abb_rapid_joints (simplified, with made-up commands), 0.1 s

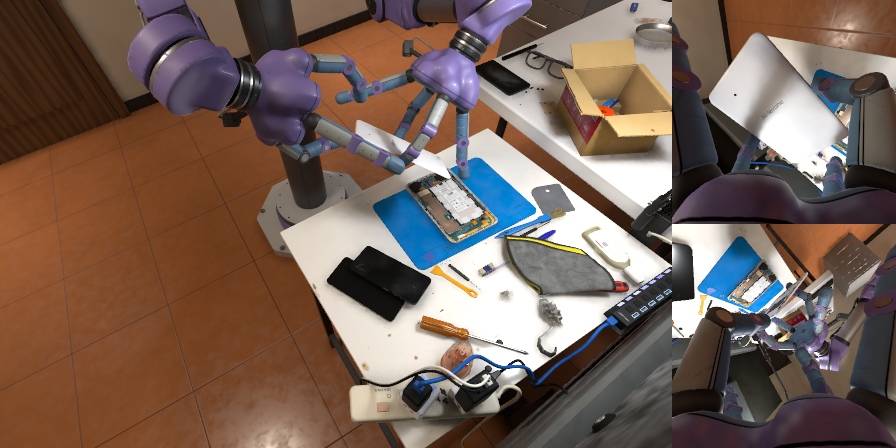R joints 41 -5 74 111 -149 -16, 641 -14 300, -15 74 -65, -15 63 76, 60, tips 0 -40 179, 143 0 160, 0 40 179, -146 0 158. L joints 23 2 89 88 -125 26, 629 101 187, 11 -65 -75, -84 34 -43, 117, tips 0 63 178, 145 0 159, 0 -74 178, -138 0 164. Camera 1114 -172 689, -58 14 -80, 36 93 -10
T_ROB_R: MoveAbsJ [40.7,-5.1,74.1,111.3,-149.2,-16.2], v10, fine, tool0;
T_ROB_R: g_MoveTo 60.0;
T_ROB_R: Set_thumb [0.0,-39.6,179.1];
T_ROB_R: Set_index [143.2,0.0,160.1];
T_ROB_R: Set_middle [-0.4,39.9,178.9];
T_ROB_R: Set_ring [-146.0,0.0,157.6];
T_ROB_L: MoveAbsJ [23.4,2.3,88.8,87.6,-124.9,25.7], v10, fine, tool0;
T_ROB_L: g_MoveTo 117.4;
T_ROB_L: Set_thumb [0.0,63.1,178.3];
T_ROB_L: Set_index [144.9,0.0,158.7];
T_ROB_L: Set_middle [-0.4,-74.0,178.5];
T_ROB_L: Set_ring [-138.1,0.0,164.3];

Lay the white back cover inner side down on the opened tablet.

T_ROB_R: MoveAbsJ [41.4,-4.3,74.1,113.6,-150.8,-14.5], v100, fine, tool0;
T_ROB_R: g_MoveTo 60.3;
T_ROB_R: Set_thumb [0.0,-39.5,179.0];
T_ROB_R: Set_index [147.2,0.0,156.1];
T_ROB_R: Set_middle [-0.4,40.0,178.3];
T_ROB_R: Set_ring [-146.0,0.0,157.8];
T_ROB_L: MoveAbsJ [20.7,1.4,91.6,80.4,-122.9,39.3], v300, fine, tool0;
T_ROB_L: g_MoveTo 102.1;
T_ROB_L: Set_thumb [0.0,55.4,177.0];
T_ROB_L: Set_index [146.4,0.0,157.8];
T_ROB_L: Set_middle [-0.4,-65.3,178.1];
T_ROB_L: Set_ring [-144.2,0.0,158.8];
